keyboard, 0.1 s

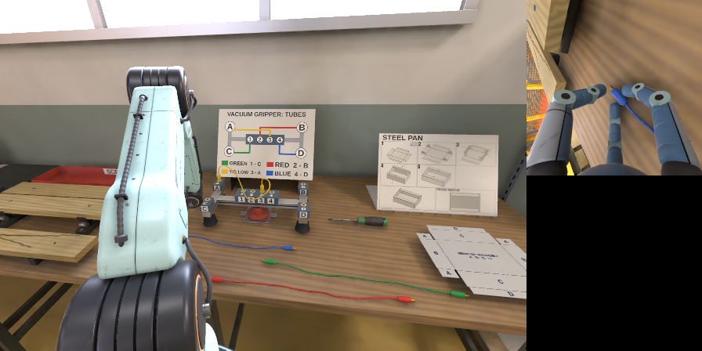R -417 557 658, -73 68 13, 66 74 -13, 27, tips 0 -22 146, 18 11 147, -18 12 147. Base. Camera 578, -1 47 88, 100 3 0

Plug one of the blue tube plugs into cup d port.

> f2 x9 index -1 -2 0 middle 1 -1 0
